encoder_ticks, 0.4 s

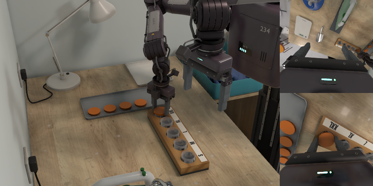R joints 70 77 -96 128 -72 -19 -55, 313 -287 862, 0 0 -100, -23 97 0, 54. L joints 144 6 -146 63 -85 67 122, 559 178 1268, 0 0 -100, 0 -100 0, 110. Torso joints 764. Base. Camera 1149 722 1774, -50 -68 -53, -81 59 -1
2848,2919,953,3502,1230,1832,1423,54,3692,2111,383,2769,1084,2810,3432,110,764,0,0,2048

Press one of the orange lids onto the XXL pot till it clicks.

2847,2918,953,3500,1230,1831,1425,65,3692,2114,386,2772,1084,2807,3433,110,764,0,0,2048
